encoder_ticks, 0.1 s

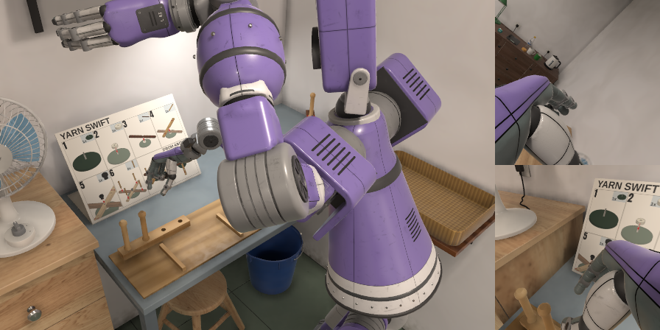R joints 54 9 -44 88 28 -62 57, 544 95 184, -3 56 -83, 100 4 -1, 20, tips 15 22 124, 15 72 126, 6 43 74, -10 40 66. L joints 42 124 32 119 80 -88 148, 334 359 785, 98 -7 -20, -5 -100 6, 96, tips 15 12 123, 21 -106 124, 4 -106 125, -13 -107 122. Torso joints 511. Base. Camera -284 824 1014, 47 -67 -57, -82 -58 0
2658,2152,1545,3053,2369,1337,2697,20,15,22,124,15,72,126,6,43,74,-10,40,66,2525,3463,2417,3400,2957,1047,3734,96,15,12,123,21,-106,124,4,-106,125,-13,-107,122,511,0,0,2048

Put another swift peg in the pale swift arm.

2645,2117,1527,2972,2340,1408,2690,20,15,22,124,15,72,125,6,43,74,-10,41,65,2525,3463,2417,3400,2957,1047,3734,96,15,12,123,21,-106,124,4,-106,125,-13,-107,122,512,0,0,2048
